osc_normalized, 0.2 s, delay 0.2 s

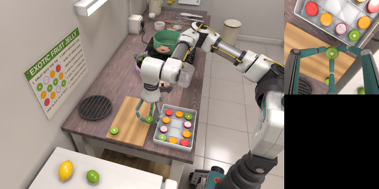R 521 79 73, 1 0 -100, -14 99 0, 34, tips 0 -22 199, 20 12 199, -21 12 199. Base. Camera 303 640 808, 30 -66 -69, -91 -41 0

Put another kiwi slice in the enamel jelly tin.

[-0.266, -0.049, -0.020, 0.000, 0.000, 0.000, 0.78, 0.000, 0.000, 0.000, 0.000, 0.000, 0.000, 0.000, 0.000, 0.000, 0.000, 0.000, 0.000]
